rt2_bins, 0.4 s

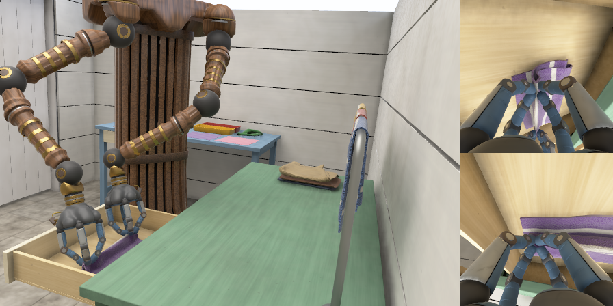R 512 -490 730, 41 8 -91, 17 97 16, 9, tips 0 -14 177, 11 -3 175, -2 15 176, -14 2 177. L 379 -301 730, 40 8 -91, 17 97 16, 13, tips 0 18 176, 12 -2 173, 1 -15 174, -15 1 175. Base. Camera 1603 -758 1343, -79 58 -22, 58 81 7

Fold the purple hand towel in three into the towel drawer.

0 119 121 116 132 122 128 255 128 128 128 128 128 128 128 128 128 128 128 128 118 121 116 132 121 127 255 128 128 128 128 128 128 128 128 128 128 128 128 128 128 128
